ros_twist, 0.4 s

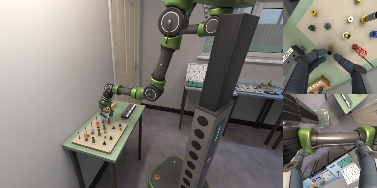R 249 -231 1642, 0 0 -100, 100 0 0, 126, tips 0 -75 146, 12 74 147, -12 74 147. L 479 428 918, -3 -10 -99, 24 97 -11, 18, tips 0 18 145, 12 -17 146, -12 -17 146. Base. Camera -365 775 1537, 70 -57 -43, -63 -78 2

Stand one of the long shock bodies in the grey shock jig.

right_twist: {linear: {x: 0.000, y: 0.000, z: 0.000}, angular: {x: 0.00, y: 0.00, z: 0.00}}
right_gripper: {position: 0.126}
right_thumb: {thumb_x: 0.000, thumb_y: 0.000, thumb_z: 0.000}
right_index: {index_x: 0.000, index_y: 0.000, index_z: 0.000}
right_middle: {middle_x: 0.000, middle_y: 0.000, middle_z: 0.000}
left_twist: {linear: {x: 0.001, y: -0.003, z: -0.063}, angular: {x: 0.00, y: 0.00, z: 0.00}}
left_gripper: {position: 0.012}
left_thumb: {thumb_x: 0.000, thumb_y: -0.011, thumb_z: 0.000}
left_index: {index_x: 0.000, index_y: 0.013, index_z: 0.000}
left_middle: {middle_x: 0.000, middle_y: 0.013, middle_z: 0.000}
cmd_vel: {linear: {x: 0.000, y: 0.000}, angular: {z: 0.000}}
